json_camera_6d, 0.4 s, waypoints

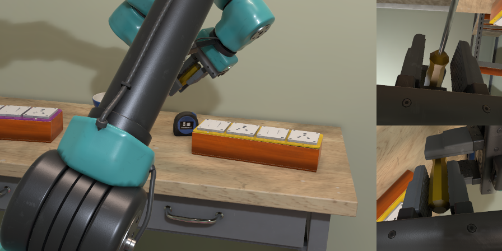R 5 -115 1201, -63 55 55, -59 -80 12, 21. L -22 -90 1228, 59 80 -12, 50 -25 83, 32. Camera 506, 3 -95 -31
{"right": {"position": [0.005, -0.115, 1.201], "rotation": [-0.505, 0.249, -0.826, -0.588, -0.800, 0.118], "gripper": 0.021}, "left": {"position": [-0.022, -0.090, 1.228], "rotation": [-0.637, 0.544, 0.547, 0.501, -0.246, 0.829], "gripper": 0.032}}

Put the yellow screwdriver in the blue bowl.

{"right": {"position": [0.004, -0.115, 1.201], "rotation": [-0.505, 0.249, -0.826, -0.588, -0.800, 0.118], "gripper": 0.000}, "left": {"position": [-0.021, -0.090, 1.228], "rotation": [-0.637, 0.544, 0.547, 0.501, -0.247, 0.829], "gripper": 0.001}}
